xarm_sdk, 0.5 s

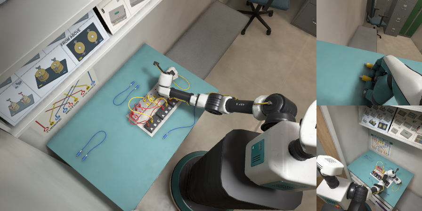R 488 -535 0, 31 -24 -92, -61 -79 0, 2, tips 18 34 104, 19 59 105, 6 43 72, -10 40 65, -21 39 58. Base. Camera 442 261 1272, 4 -41 -91, -98 -20 5
arm.set_servo_cartesian([488.3, -534.6, -0.3, -179.9, -23.1, -37.5])
arm.set_gripper_position(17)
arm.move_thumb(18.1, 34.2, 104.5)
arm.move_index(18.6, 59.1, 105.4)
arm.move_middle(6.2, 43.2, 72.4)
arm.move_ring(-9.8, 40.2, 64.6)
arm.move_little(-21.3, 39.1, 58.4)
base.move(0.0, 0.0, 0.0)

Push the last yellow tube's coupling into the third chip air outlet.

arm.set_servo_cartesian([488.9, -533.7, -5.0, -179.9, -23.1, -37.6])
arm.set_gripper_position(77)
arm.move_thumb(17.0, 30.1, 106.4)
arm.move_index(18.0, 63.9, 107.5)
arm.move_middle(6.2, 43.3, 74.3)
arm.move_ring(-9.9, 40.2, 66.1)
arm.move_little(-21.1, 39.3, 59.9)
base.move(-0.1, 0.0, 0.0)
